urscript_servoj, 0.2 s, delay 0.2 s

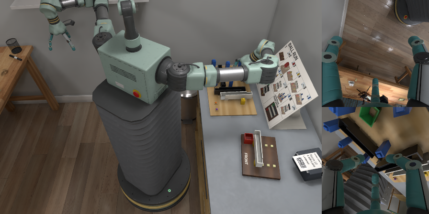R joints 86 54 -103 77 -82 87 -58, 503 -301 121, -15 49 -86, -71 -66 -26, 54, tips 0 -35 146, 30 17 147, -31 18 147. L joints 100 41 72 115 -61 -119 -28, 49 608 280, 0 0 -100, 0 -100 0, 142, tips 0 82 147, 71 -41 147, -71 -41 147. Torso joints 420. Base. Camera -608 -653 1170, 49 42 -77, 58 -81 -7
servoj([1.4986, 0.9444, -1.7904, 1.3434, -1.4243, 1.5129, -1.0207]) # right
rq_move(158) # right
set_thumb([0.000, -0.035, 0.146]) # right
set_index([0.030, 0.017, 0.147]) # right
set_middle([-0.031, 0.018, 0.147]) # right
servoj([1.7490, 0.7187, 1.2622, 2.0132, -1.0712, -2.0772, -0.4904]) # left
rq_move(0) # left
set_thumb([0.000, 0.082, 0.147]) # left
set_index([0.071, -0.041, 0.147]) # left
set_middle([-0.071, -0.041, 0.147]) # left
set_torso([0.420])
set_base([0.000, 0.000, 0.0000])

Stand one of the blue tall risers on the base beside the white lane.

servoj([1.4716, 0.9353, -1.7889, 1.3247, -1.4197, 1.4936, -1.0320]) # right
rq_move(178) # right
set_thumb([0.000, -0.027, 0.147]) # right
set_index([0.025, 0.014, 0.147]) # right
set_middle([-0.026, 0.015, 0.147]) # right
set_base([0.000, 0.000, -0.0001])
